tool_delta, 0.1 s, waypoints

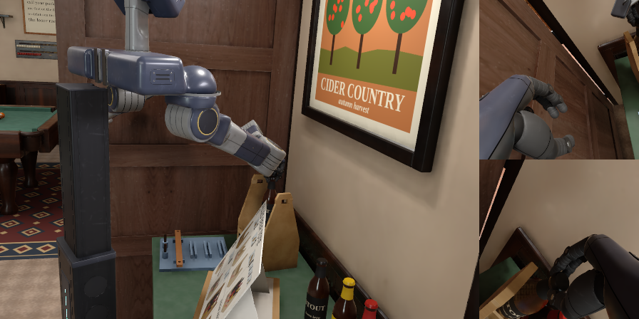R 153 497 1543, 6 100 4, 82 -7 57, 16, tips 14 32 123, 22 63 125, 5 64 124, -10 43 56, -22 41 51. L -160 346 1630, 1 100 -1, -81 0 -59, 31, tips 15 -24 125, 24 -70 125, 7 -70 125, -10 -40 66, -22 -39 59. Base. Camera 788, 2 27 96, 100 -6 0

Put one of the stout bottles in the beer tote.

R500502503500501498485t505538480i498479492m500480490r500500500l501499501 L500500500500500500499t500501500m500501500r500500500l500500500 B500500500
